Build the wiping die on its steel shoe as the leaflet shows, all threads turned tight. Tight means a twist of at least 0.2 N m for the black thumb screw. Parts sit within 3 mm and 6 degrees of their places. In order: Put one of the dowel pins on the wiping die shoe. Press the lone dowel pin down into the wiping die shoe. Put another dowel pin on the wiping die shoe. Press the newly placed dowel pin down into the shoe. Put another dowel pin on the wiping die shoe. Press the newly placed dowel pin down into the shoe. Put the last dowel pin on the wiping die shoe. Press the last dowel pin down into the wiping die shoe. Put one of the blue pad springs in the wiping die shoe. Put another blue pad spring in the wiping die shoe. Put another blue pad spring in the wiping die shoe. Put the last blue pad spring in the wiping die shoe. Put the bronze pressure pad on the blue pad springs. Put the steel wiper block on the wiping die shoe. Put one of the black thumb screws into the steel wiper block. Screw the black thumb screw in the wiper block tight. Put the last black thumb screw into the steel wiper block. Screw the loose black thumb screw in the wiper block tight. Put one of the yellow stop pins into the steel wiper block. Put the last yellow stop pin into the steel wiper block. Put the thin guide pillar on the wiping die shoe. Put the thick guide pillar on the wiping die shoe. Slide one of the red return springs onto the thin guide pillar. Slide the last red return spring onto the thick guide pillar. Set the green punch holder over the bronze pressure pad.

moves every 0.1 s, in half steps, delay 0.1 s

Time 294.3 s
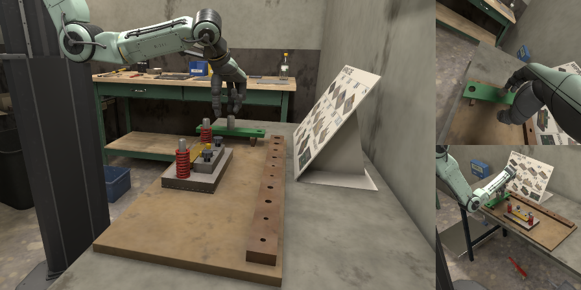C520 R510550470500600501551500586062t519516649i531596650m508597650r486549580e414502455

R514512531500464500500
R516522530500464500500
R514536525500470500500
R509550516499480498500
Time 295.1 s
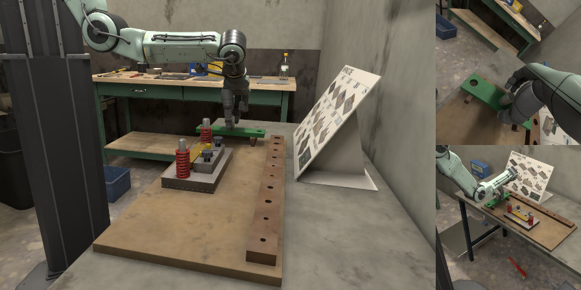C520 R513561478500600500522500598062t519516649i531596650m508597650r486549580e427496456

hold
R503512501
R504524500t500504500i500498500m500498500
R503530501t500507500i500495500m500495500
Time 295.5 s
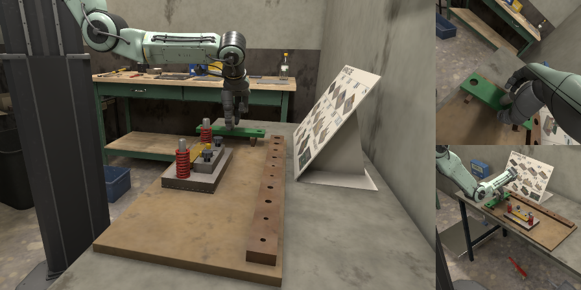C520 R514563478500600500522500598062t519516649i531596650m508597650r486549580e427496456

R500528500
R498518501t500505500i500495500m500495500
Rt500499500i500494500m500495500
Ri500494500m500495500
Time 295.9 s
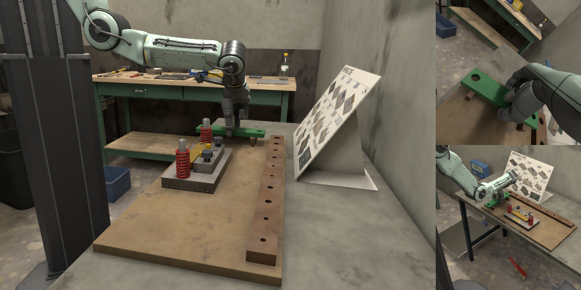C520 R514568478500600500522500598051t519521649i531591650m508591650r486549580e428495455

Ri500499500m500495500
Rt501510499i500496499m500497499r500500499
Rt502530494i499488497m499490497r500500497
Rt504545486i498479494m499482493r500500496
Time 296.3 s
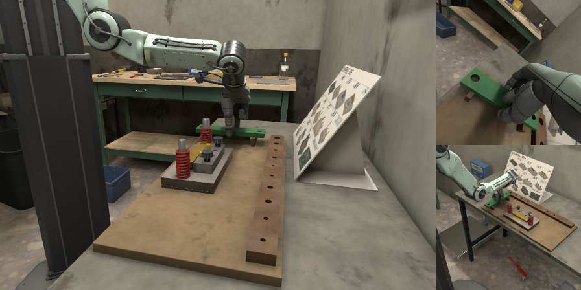C520 R514568478500600500522500598049t519520649i531588650m508588650r486549579e428495456

Rt505548483i498477493m499479492
Rt505548483i498475493m499477492r500500497
Rr500500497
Rr500500497
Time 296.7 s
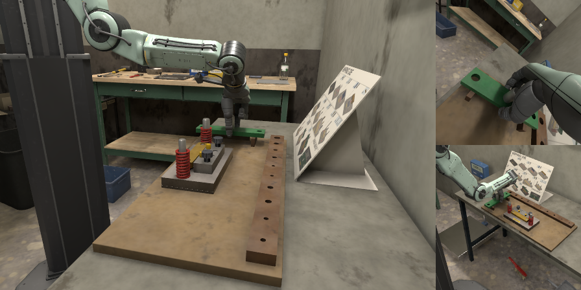C520 R514568478500600500522500598045t519523649i531587650m508588650r486549574e428495455

Ri497475493r500501497
R499500498r500501497
hold
R499492498r500501497
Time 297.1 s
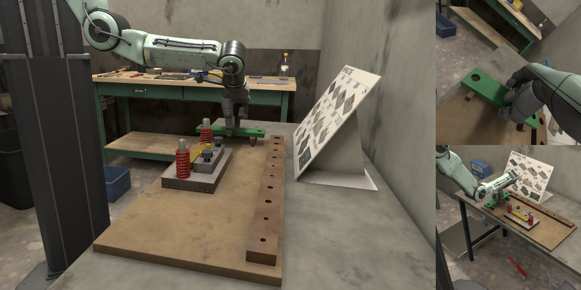C520 R514568478500600500522500598045t519524649i531588650m508588650r486550571e428495456

R500482500
R500466500
R502450499502500499500m499477491r500501498
R500430500
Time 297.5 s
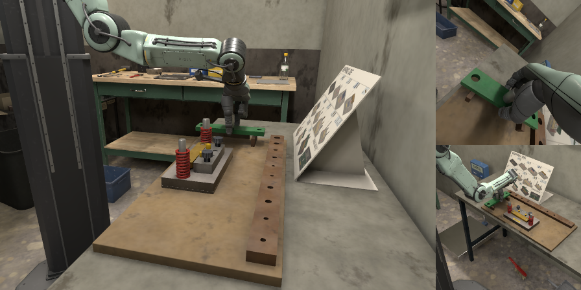C520 R514565478500600500522500598045t519523649i531588650m508588650r486551569e427496456

R498396501
R495390489500508500500
R488410470500522500500
R480440456501532502500
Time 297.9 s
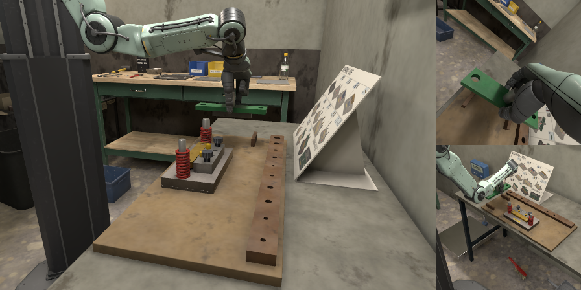C520 R513547476500600500527500596045t519523649i531588650m508588650r486551567e425496455

R479460450500536500500
R477478451500536500500
R477484451500536500500
R480486452500538500500
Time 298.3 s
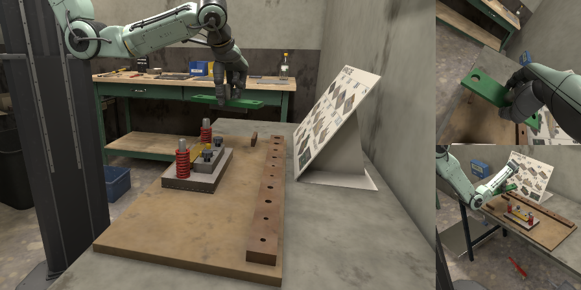C520 R509541465500600500552500586045t519523649i531588650m508588650r486551567e416501453

R480484452500538500500
R479484450498536501500
R477484451498536501500
R477484451499536498500
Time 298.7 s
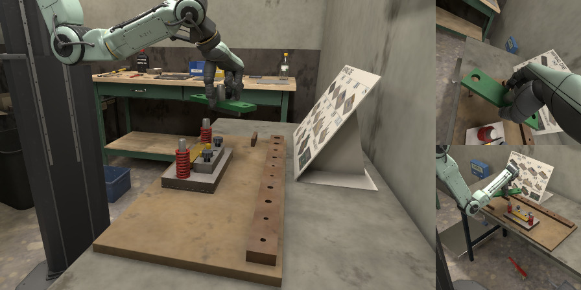C520 R505540454500600500574500567045t519523649i531588650m508588650r486551567e406504452

R477484451499536498500
R477484451498536501500
R478484453498536501500
R480484452500538500500
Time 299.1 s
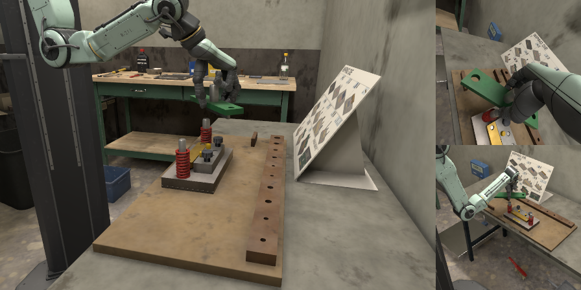C520 R500539443500600500590500544045t519523649i531588650m508588650r486551567e398506453

R479484450500538500500
R479482450498536501500
R478482453498536501500
R478484453499536498500
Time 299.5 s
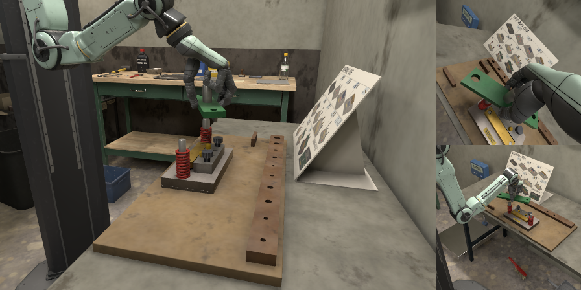C520 R496537432499600500599501516045t519523649i531588650m508588650r486551567e392508454

R477484451499536498500
R477490451498536501500
R480498452498536501500
R483518464498528501500
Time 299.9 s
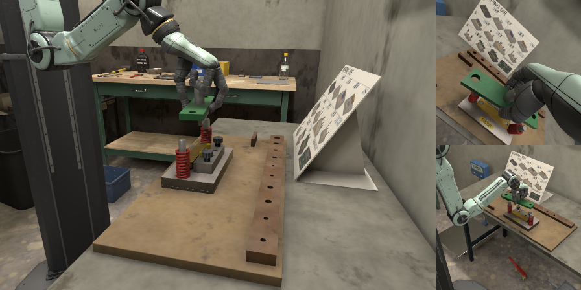C520 R491537421500600500599500488045t519523649i531588650m508588650r486551567e388508455

R492538482498514501500
R496538495
R499514503
R499494503499500498500
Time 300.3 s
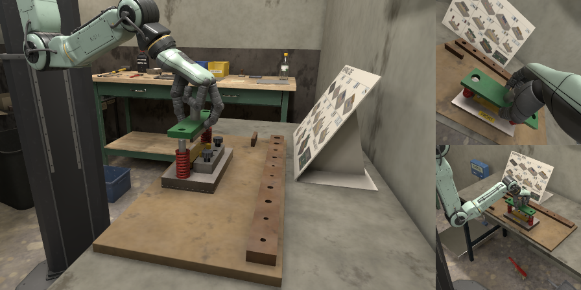C520 R489546417499600500598501478045t519523649i530588650m507588650r486551567e385509456

hold
hold
hold
hold
R499486503
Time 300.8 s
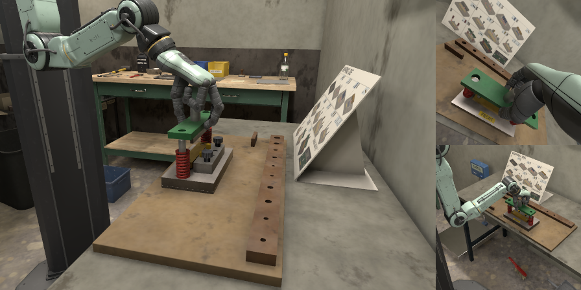C520 R489546417500600500598500478045t519523649i530588650m507588650r486551567e384509457

hold
hold
hold
R497494499
R498498496500502500500
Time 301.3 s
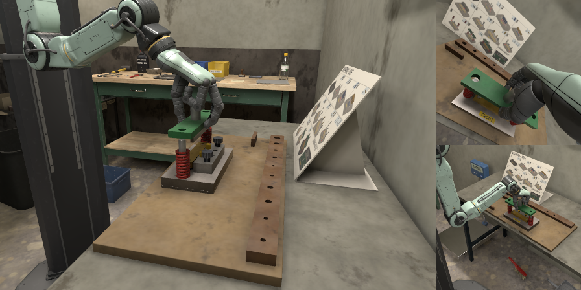C520 R490545417500600500598500478045t519523649i530588650m507588650r486551567e384509457

R497500499
R498500501
R498506501
R498512501
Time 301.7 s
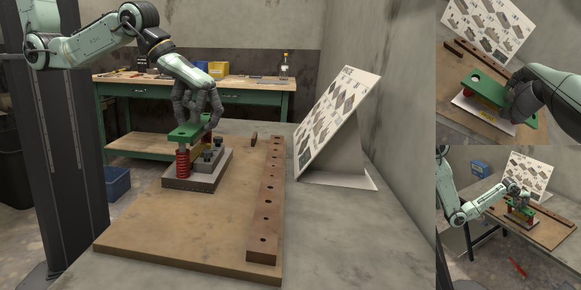C520 R489548417499600500597501477045t519523649i530588650m507588650r486551567e384509457

R498516501
R498512501
R498502501
hold
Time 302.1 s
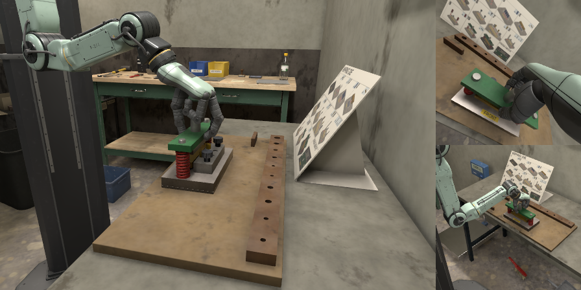C520 R489553417499600500597501477045t519523649i530588650m507588650r486551567e383509457

hold
R498498501t504537489i498481495m500482494
Rt501513498i499493499m500494498
Rt500499500i500501500m499500500
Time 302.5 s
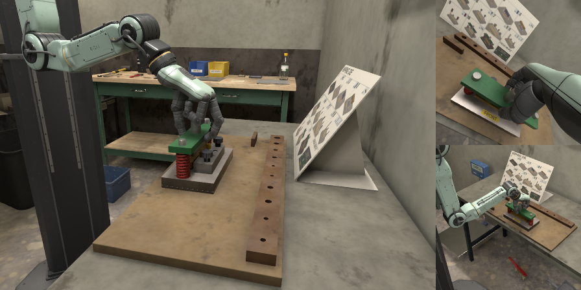C520 R490553417500600500597500477046t519523649i530588650m508588650r486551567e383509457

Rm500501500
Ri500501500m500501500
Rt500500499i500501500m500501500
Rt500498500i500503500m500503500
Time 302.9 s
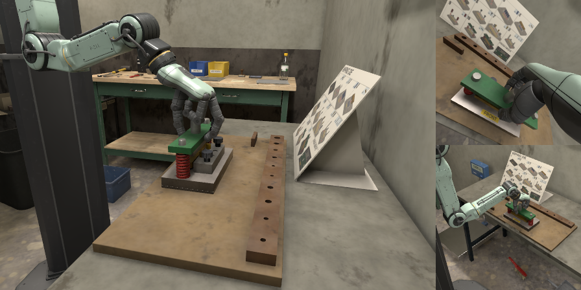C520 R490553417500600500597500477050t519521649i530590650m508590650r486551567e383509457

Rt500494500i500507500m500506500r500499504
Rt501493500i500508500m500508500r500499506
Rt501497500i500505500m500505500r500499508
Ri500501500m501501500r500499507
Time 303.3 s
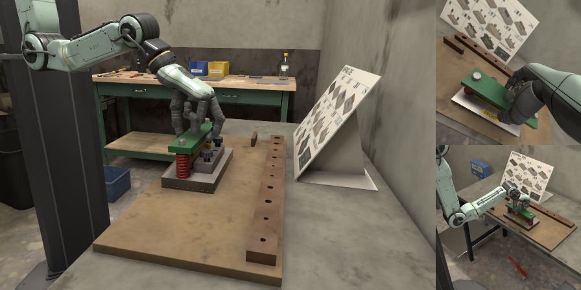C520 R489553417500600500597500477063t519515649i530597650m508597650r486550572e383509457

Rt500502500i500498500m501498500r500499506
Rr500499504
R500498500
R500494500
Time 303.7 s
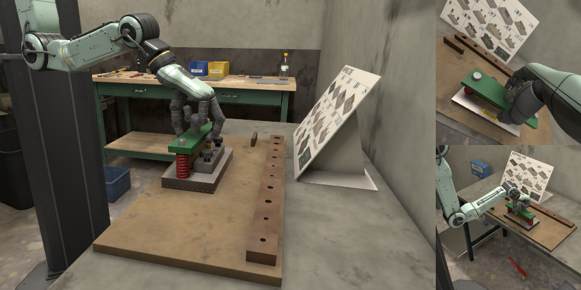C520 R489553417500600500597500477061t519516649i530596650m508596650r486549579e383509457

R500476500
R498454501
R486430502
R470414507t500498500i500502500m500502500
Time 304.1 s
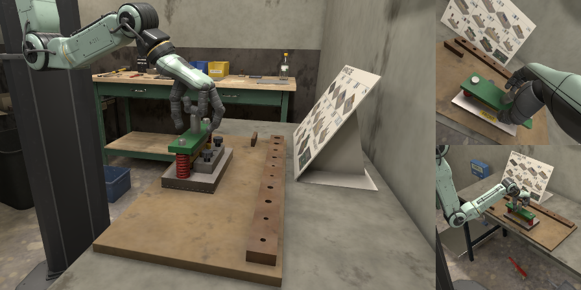C520 R489546417500600500597500477060t519516649i530596650m508596650r486549579e384509457

R444418513t500495500i500505500m500505500
R424430517t500491500i500508500m500509500
R424448517t500492500i500508500m500508500
R440462514
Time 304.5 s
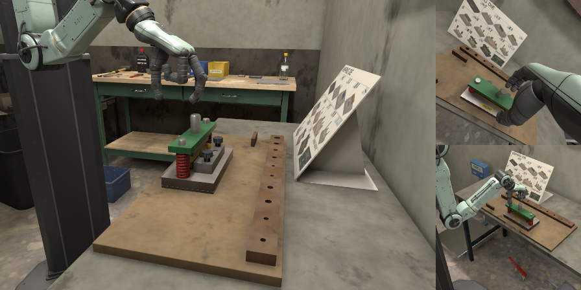C520 R476529420501600499597499477073t519510649i531602650m509602650r486549579e379509460

R467482509
R490496502t500499500
hold
hold
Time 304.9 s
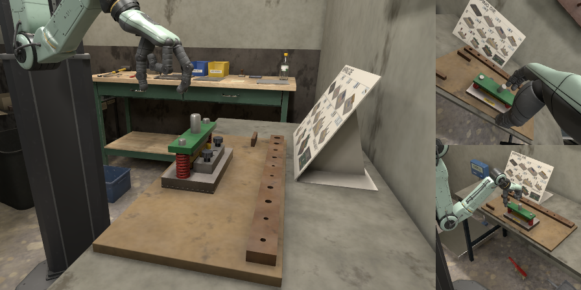C520 R470525422500600500597500477080t519507649i531605650m509605650r486549579e374509462

hold
hold
hold
R500502500
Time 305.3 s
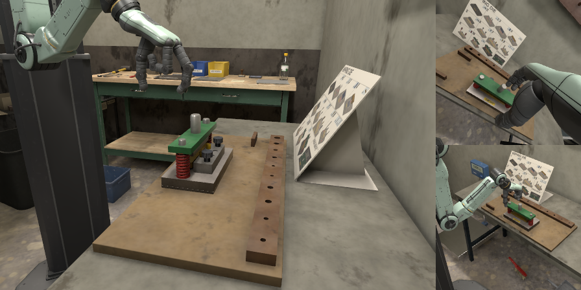C520 R470525422500600500597500477080t519507649i531605650m509605650r486549579e374509462

hold
hold
hold
hold
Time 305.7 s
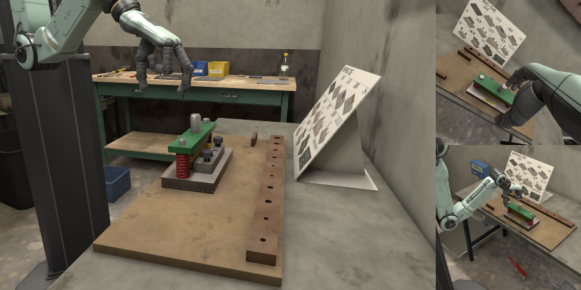C520 R470526422500600500597500477080t519507649i531605650m509605650r486549579e374509462

hold
hold
hold
hold
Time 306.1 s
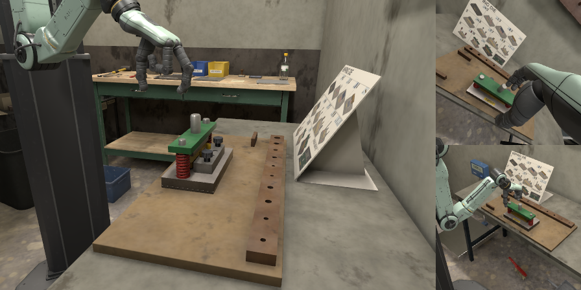C520 R470526422500600500597500477080t519507649i531605650m509605650r486549579e374509462

hold
hold
hold
hold
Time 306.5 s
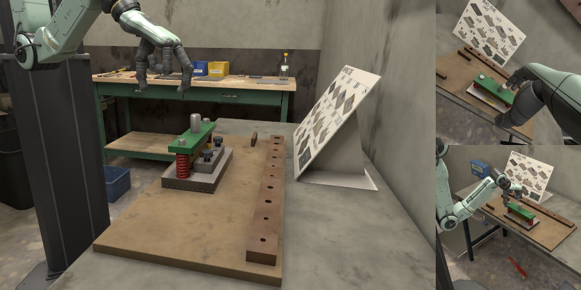C520 R470526422500600500597500477080t519507649i531605650m509605650r486549579e374509462

done
